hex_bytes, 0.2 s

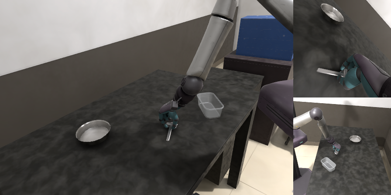R 53 521 663, 8 100 -5, -83 9 55, 10, tips 14 30 123, 15 65 124, 6 45 63, -10 43 56, -22 42 51. Camera 537, -5 48 88, 100 9 0

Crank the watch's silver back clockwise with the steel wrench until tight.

7FF80E80B7FE803822FFF800800800800800800800800800800800800800800800
